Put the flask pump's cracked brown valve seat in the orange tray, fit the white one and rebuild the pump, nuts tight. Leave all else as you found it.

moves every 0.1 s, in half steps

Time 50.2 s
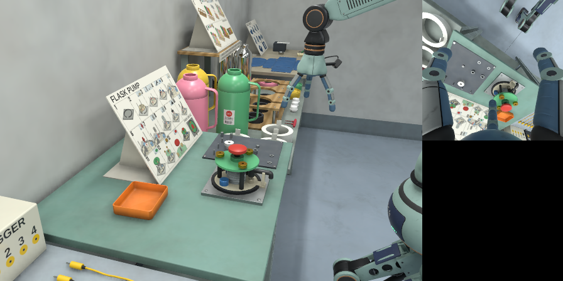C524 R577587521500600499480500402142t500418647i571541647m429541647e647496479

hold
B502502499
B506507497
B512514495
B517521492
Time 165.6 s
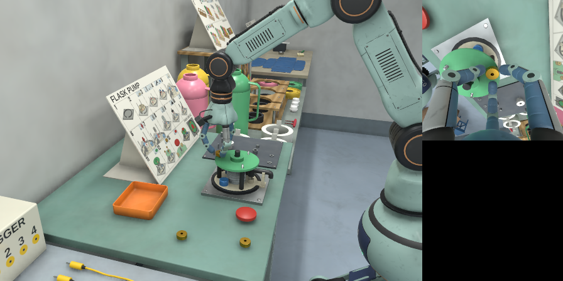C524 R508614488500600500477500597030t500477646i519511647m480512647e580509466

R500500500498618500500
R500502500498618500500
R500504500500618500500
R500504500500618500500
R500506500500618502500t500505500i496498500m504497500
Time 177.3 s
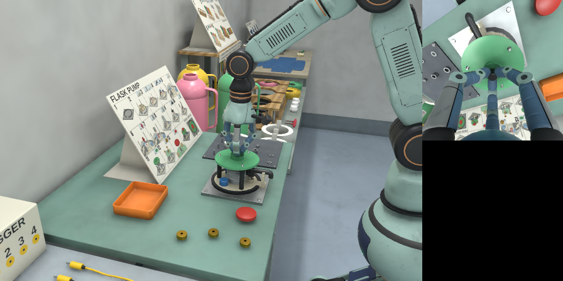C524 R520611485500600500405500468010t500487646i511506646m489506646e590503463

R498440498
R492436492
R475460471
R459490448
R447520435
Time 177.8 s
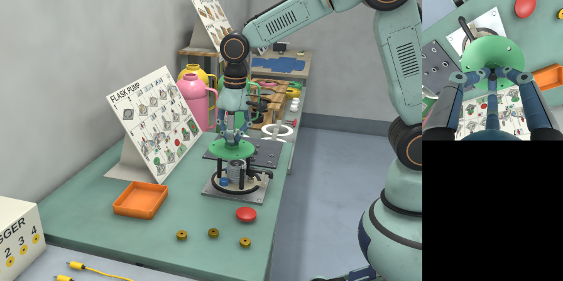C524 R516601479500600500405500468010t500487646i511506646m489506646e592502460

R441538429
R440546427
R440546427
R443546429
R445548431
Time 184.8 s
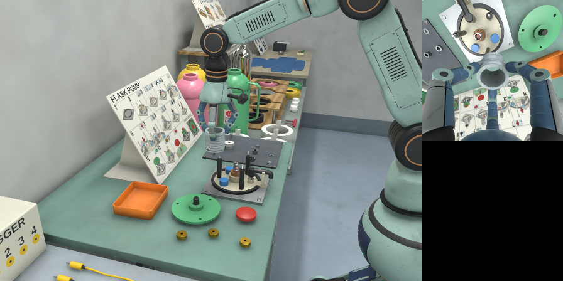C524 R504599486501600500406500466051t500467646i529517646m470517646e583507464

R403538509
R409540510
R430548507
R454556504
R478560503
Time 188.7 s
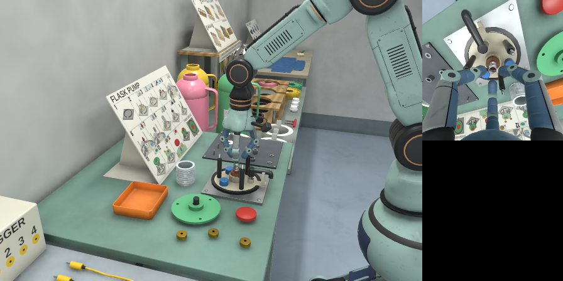C524 R520618485500600500406500467025t500479645i517510645m483510645e588504463

Rt500503499i495497499m505497499
R498502500t500497501i503502502m496502502
R498514500
R500526500
R500530500
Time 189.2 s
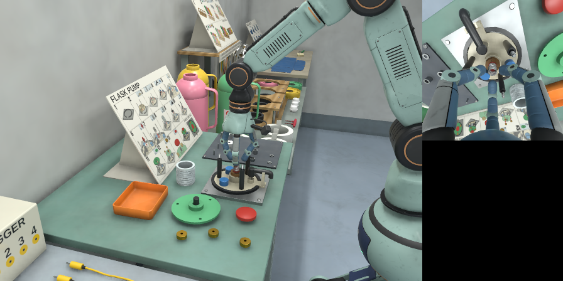C524 R520621485500600500406500467028t500478646i519511646m481511646e586505464

R500526500
R500516500
hold
hold
Rt500504500i496498500m504498500
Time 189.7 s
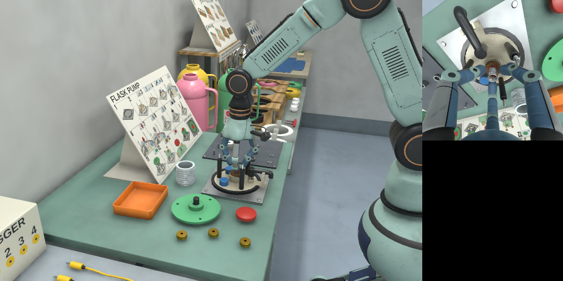C524 R520624485500600500406500467029t500477646i519511646m481511646e584506465

hold
Rt500504500i496498500m504498500
Rt500504500i496497500m504498500
Rt500504500i496498500m504498500
Rt500504500i496497500m504497500
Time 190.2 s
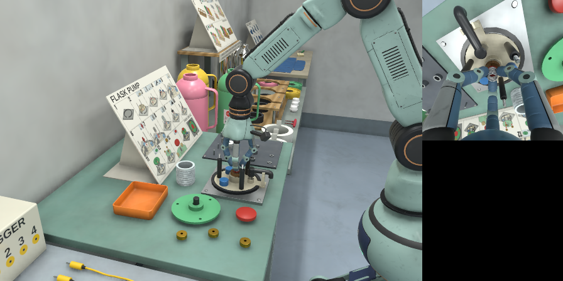C524 R520624485500600500406500467016t500484647i514508647m486508647e584506465

Rt500500499i499499500m501499500
Rt500503498i495497497m505497497
Rt500506497i491495495m509495495
Rt500507497i491495494m510495494
Ri492495495m509496495
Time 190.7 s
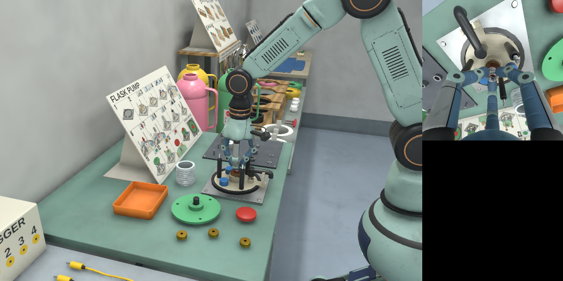C524 R520624485500600500406500467014t500484646i512507646m487507646e584506465

hold
Ri492495496
hold
hold
R500478500
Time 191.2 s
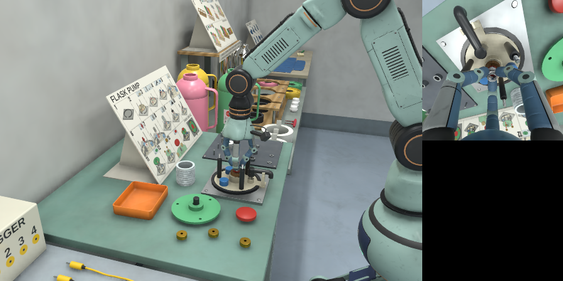C524 R520624485500600500406500467014t500484646i513507646m487507646e584506465

R498456502
R491446512
R481452527
R463486552
R448524572
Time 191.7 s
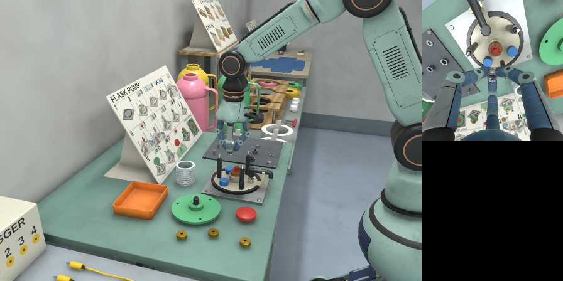C524 R514615493500600500406500467014t500484646i513507646m487507646e585506465

R442544579
R442548577
R446548575
R450552570
R464556548
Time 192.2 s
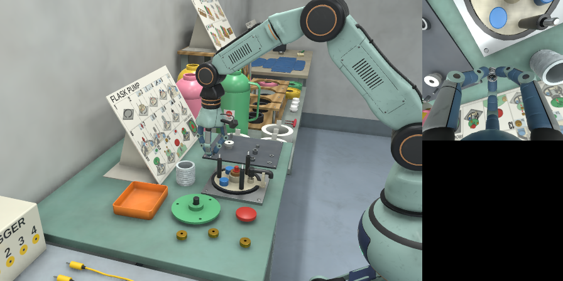C524 R500628513501600499406500467014t500484646i513507646m487507646e568521478

R479558527
R492546510
R500532502
R502516500
hold
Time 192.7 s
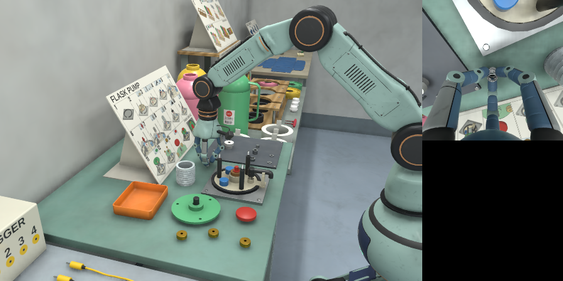C524 R498637515500600500406500467013t500484646i513507646m487507646e563527481

hold
Rt500503499i496497498m504498498
Rt500499500i499500500m501500500
Rt500498500i502501500m498501500
Rt500496500i504502500m497502500
Rt500494500i506503500m494503500
Ri505503500m495503500
hold
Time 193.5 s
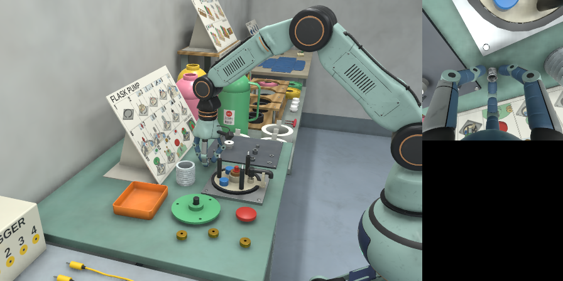C524 R498637515500600500406500467027t500477646i519510646m482510646e563527481

hold
R500490500m499501501
R500470500t500500501
R500450500
R500436500
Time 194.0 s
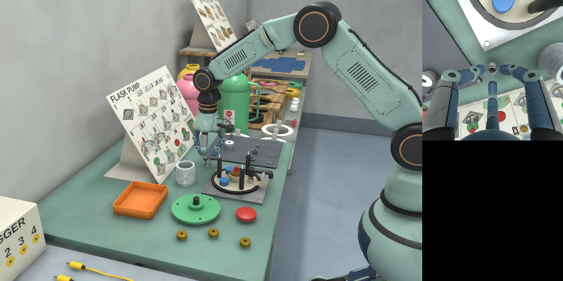C524 R498629515500600500406500467030t500477647i520511646m480512647e565525480

R504432492
R513434483
R526446463t500503499i499500500m503498499
R543460440t500506498i494497498m507496497
R554472427t500502499i499500500m502499499
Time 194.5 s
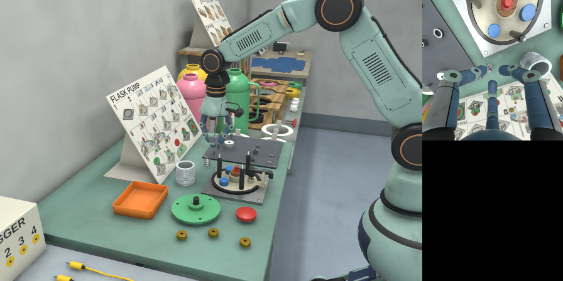C524 R505615505500600500406500467022t500481646i517510645m484509645e574514473

R558476421t500503499i496498499m505497499
R556480423t500499501i501500501m499500501
R556482425t500503499i496498499m504498499
R547498438t500498501i502501501m498501501
R528526461t500499501i501501501
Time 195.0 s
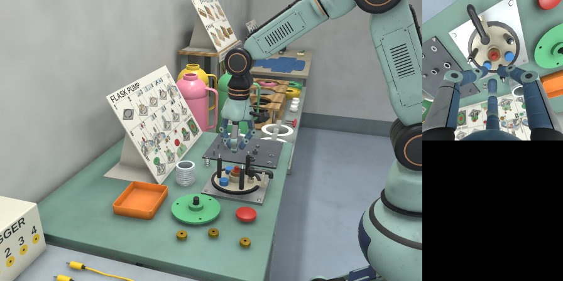C524 R520612486499600501406500467020t500481646i516509646m485508646e590503463

R511546483
R502548494i500500501
R500534498
R500516500
hold
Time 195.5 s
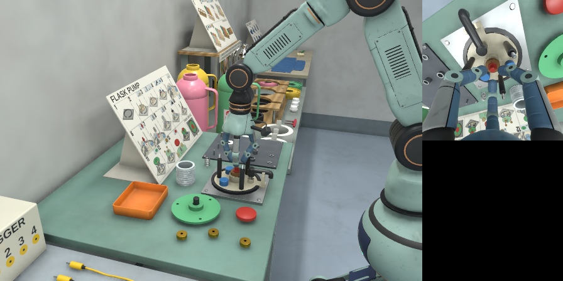C524 R520620485500600500406500467022t500480647i517510647m484509646e586505464

hold
hold
R500510500
R500522500
R500526500
R500524500
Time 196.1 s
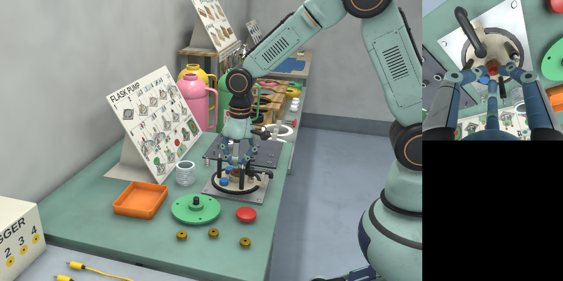C524 R520624485500600500406500467022t500480647i517510647m484509646e584506465

R500514500
hold
hold
Rt500505500i495497500m504498500
hold
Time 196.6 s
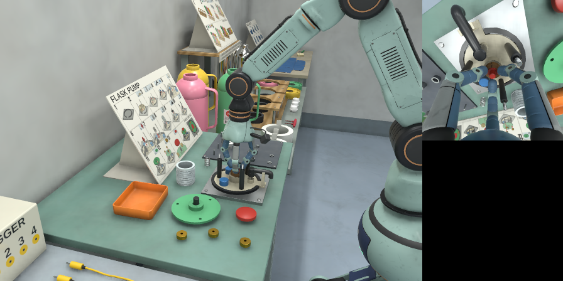C524 R520626485500600500406500467018t500483647i515509647m485509646e583507465

Rt500505500i495497500m504498500
Rt500505500i495497500m504498500
Rt500505500i495497500m504498500
Rt500505500i495497499m504498500
Rt500503498i496497497m503498498
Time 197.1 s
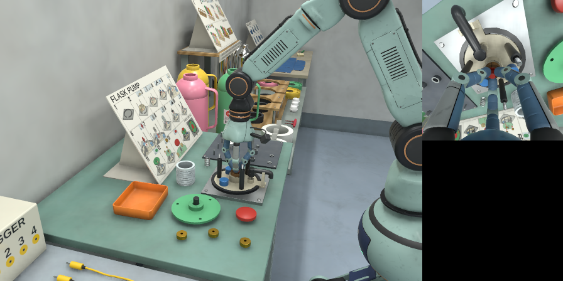C524 R520626485500600500406500467008t500488648i510506648m489507647e583507465

Rt500505496i492495494m507496495
Rt500508495i489494493m510494494
hold
Ri490495495m509495495
hold
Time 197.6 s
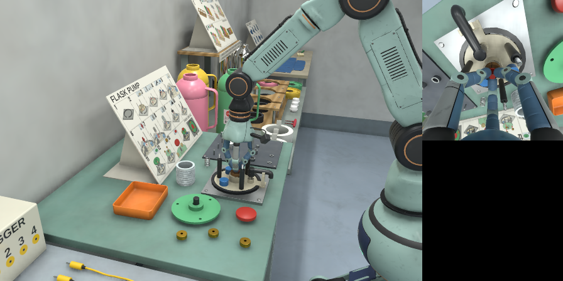C524 R520626485500600500406500467007t500489646i509506647m489506646e583507465

Rt500507497
R500496500
R500480500
R500462502
R499448516
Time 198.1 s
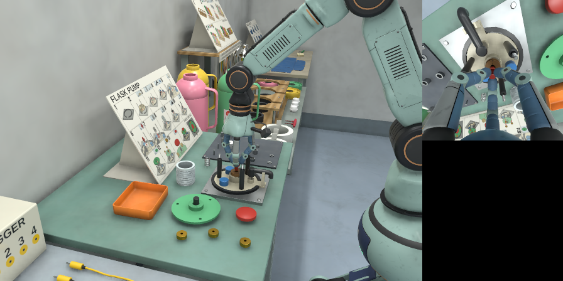C524 R520622485500600500406500467007t500488646i509506647m489506646e586505464

R498446534
R497468562
R498494586
R497510600
R495516604
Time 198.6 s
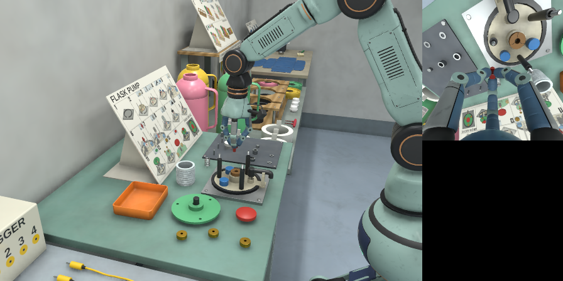C524 R520615503500600499406500467007t500489646i509506647m489506646e585507469

R497518604
R497518604
R497516602
R497516600
R497516598i491494495
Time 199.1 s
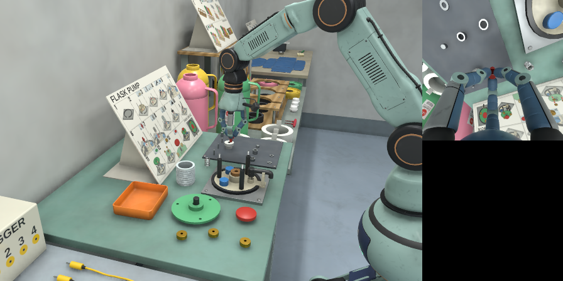C524 R518620534500600499406500467007t500489646i509506647m489506646e577515483

R495518592
R497526564
R498530532
R499518512502500500500
R500506504
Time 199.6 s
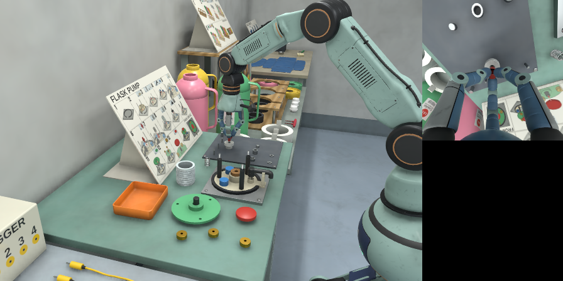C524 R518626546500600499406500467007t500488646i509505647m489506646e573523492

hold
hold
R500506498
R500512496
R500518498
R500520500
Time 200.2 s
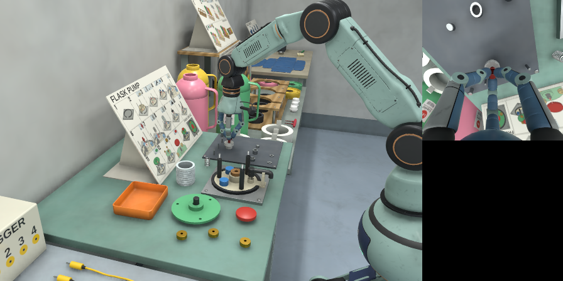C524 R518627546500600500406500467007t500488646i509505647m489506646e573524493

R500518500
R500512500
R500506500
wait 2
Rt500504498i495497497m505498497
Rt500499500i499500500m501500500
Rt500498500i502501500m498501500
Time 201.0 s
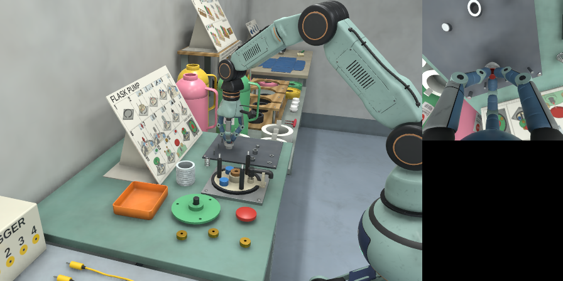C524 R518631546500600500406500467009t500487647i510506647m489507646e572525493

Rt500496500i504502500m496502500
Rt500493500i507504500m494503500
Rm495503500
Rt500497500i504502500m498501500
hold
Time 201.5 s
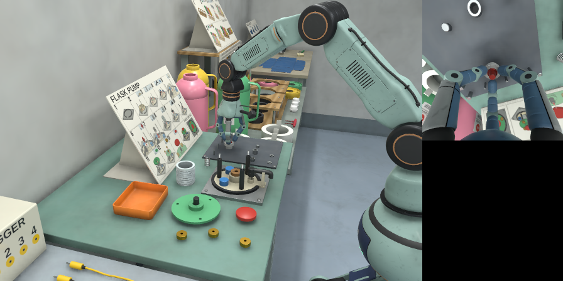C524 R518631546500600500406500467023t500481647i517510647m483510646e572525493

R500490500
R500470500
R500450492
R501440478
R500446452t500489500i509505500m491506501
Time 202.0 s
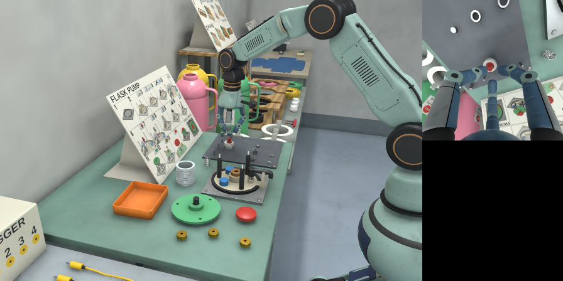C524 R518620542500600500406500467023t500480647i517510647m483510646e575521490

R502464424
R503478404t500492500
R503486396
R503488394
R503490396
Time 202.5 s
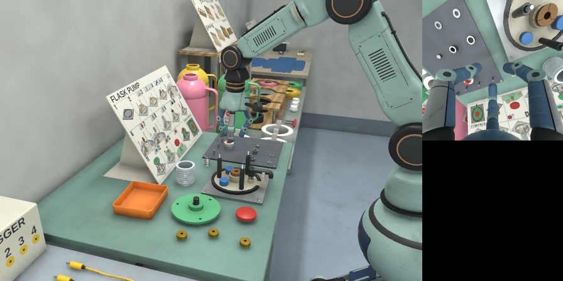C524 R519615516500600501406500467043t500470647i526515647m475515647e582510475

R503490396
R503490396
R503490398
R503494400
R502510424
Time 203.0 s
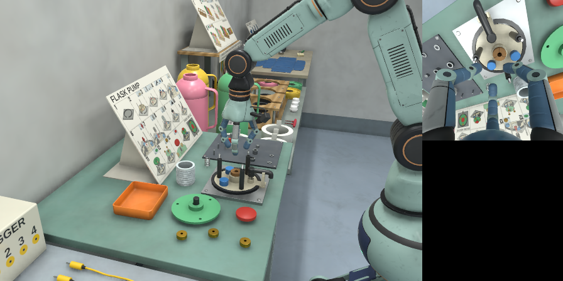C524 R520613490500600501406500467043t500470647i526515647m474515647e589504464

R502538458
R501554486
R498554498
R500536500
R500516500
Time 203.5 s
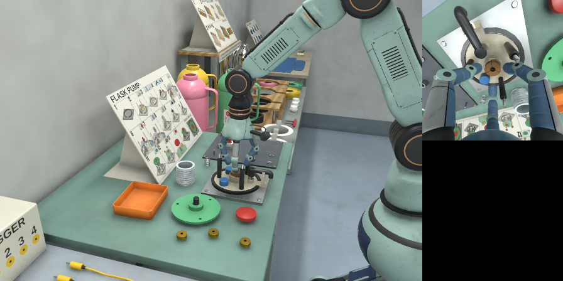C524 R520624485501600500406501467043t500470647i526515647m474515647e584506464

hold
R500500500
hold
R500504500
R500516500
R500524500
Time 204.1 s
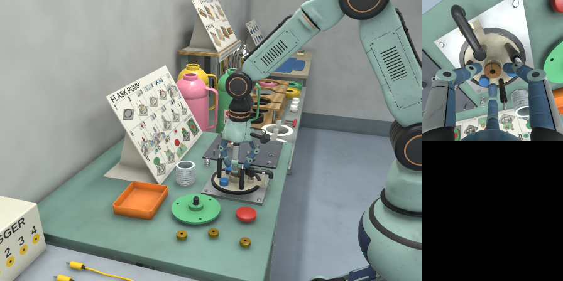C524 R520627485500600500406500467043t500470647i526515647m474515647e583507465

R500526500
R500520500
hold
hold
Rt500506500i494497500m505496500
Rt500511500i490495500
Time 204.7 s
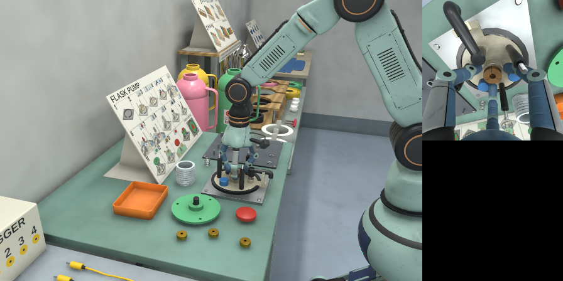C524 R520630485500600500406500467043t500470647i526515647m475515647e581508466

Rt500505500i495497500m505497500
Rt500505500i495497500m506497500
Rt500503499i496497498m505497498
Rt500507497i492495496m508495496
Rt500507497i490494495m509495495
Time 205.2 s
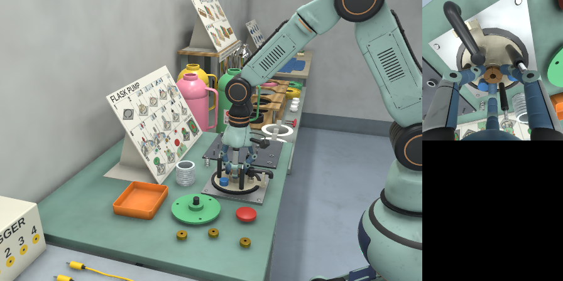C524 R520630485500600500406500467029t500478647i520511647m479512647e581508466

Rt500506497i492496496m507496496
Ri493496497
Rm507496497
hold
R500496500
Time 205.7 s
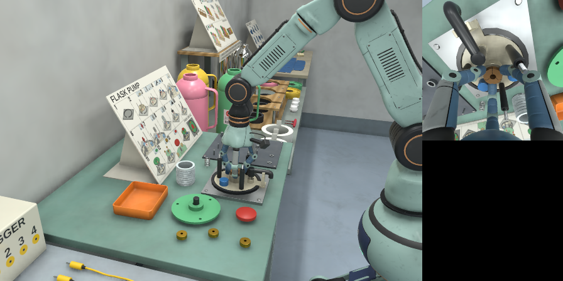C524 R520630485500600500406500467029t500478646i519511647m479511646e581508466

R500478500
R500458500
R496442498
R488436495
R463450484
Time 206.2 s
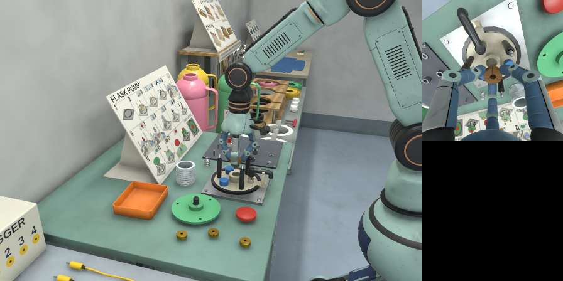C524 R520620484500600500406500467029t500478646i519511647m479511646e587505463

R435470473
R416492464t500506498i492494497m509496497
R408508459i493495497m508497498
R404514457i492494496m508496497
R404514457t500507497m509495496
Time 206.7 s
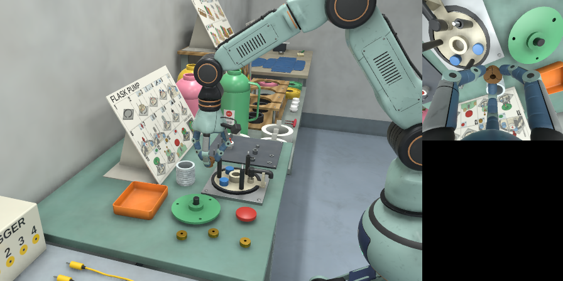C524 R497616474501600500406501467029t500478646i519511647m480512647e573513462

R404514459t500508497i490494495m510495496
R404514459
R404514457
R404514457m510495496
R406514459
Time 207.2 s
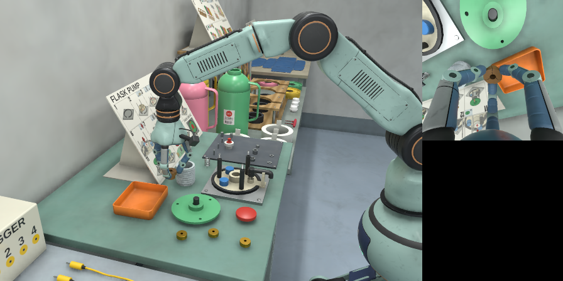C524 R471619463501600500406501467028t500478646i519511646m480511647e553531458

R414516464
R439524473
R467530484
R486520495
hold
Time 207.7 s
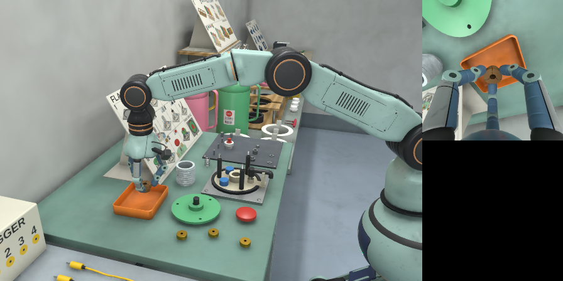C524 R458625456501600500406501467028t500478646i519511646m480511647e543548455

hold
R500498500500500502500
hold
hold
R488512501
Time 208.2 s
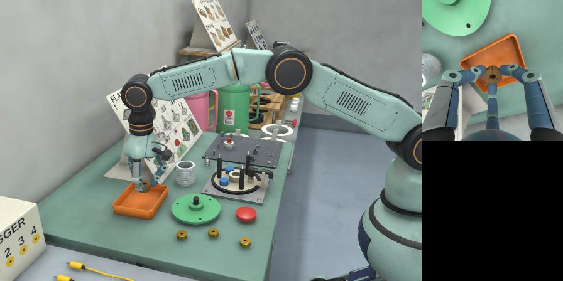C524 R457625457500600500406500467028t500478646i519511646m480511647e543547455

R480524505
R484538505
R492542502
R498538500
R498526500
